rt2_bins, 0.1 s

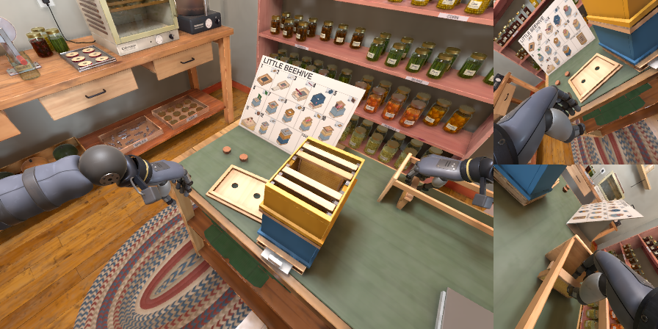R 501 -568 882, 21 -11 -97, 75 66 9, 5, tips 15 32 124, 16 60 126, 7 44 67, -10 40 58, -21 39 54. L 501 128 934, 0 0 -100, -71 71 0, 24, tips 15 -27 124, 21 -66 125, 4 -66 125, -12 -67 122, -28 -68 109. Base. Camera 130 -9 1421, 69 -8 -72, -12 -99 0

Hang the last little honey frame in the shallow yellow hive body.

0 128 126 135 135 135 126 255 128 128 128 128 128 128 128 128 127 128 129 127 128 128 128 128 128 128 128 128 128 193 128 128 128 128 128 128 128 128 128 128 128 128 128 128 128 128 128 128
